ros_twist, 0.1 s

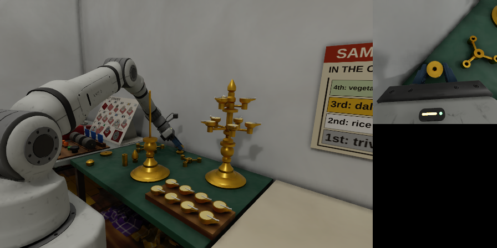R 776 204 40, 42 -49 -77, -76 -65 0, 39. Camera -26 -439 369, 78 59 -20, 61 -79 3

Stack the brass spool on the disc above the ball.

twist: {linear: {x: -0.009, y: 0.001, z: 0.095}, angular: {x: 0.00, y: 0.00, z: 0.00}}
gripper: {position: 0.027}
